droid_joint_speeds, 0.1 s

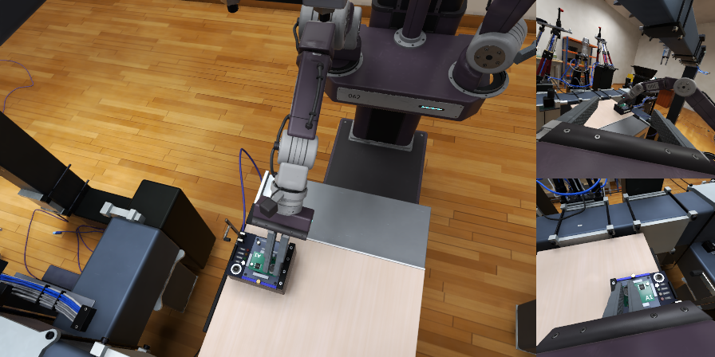R joints -2 45 71 -13 24 11, 695 -186 80, 65 -6 -76, 0 -100 8, 11. L joints 75 -3 133 66 111 44, 301 222 315, 69 -72 -7, -73 -69 -1, 110. Torso joints 475. Camera 861 -52 798, -44 -25 -86, -31 95 -12

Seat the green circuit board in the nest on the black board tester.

[0.09, 0.23, -0.58, 0.59, 0.60, -0.50, 0.94, 0.00, 0.00, 0.00, 0.00, 0.00, 0.00, 0.00, 0.000]
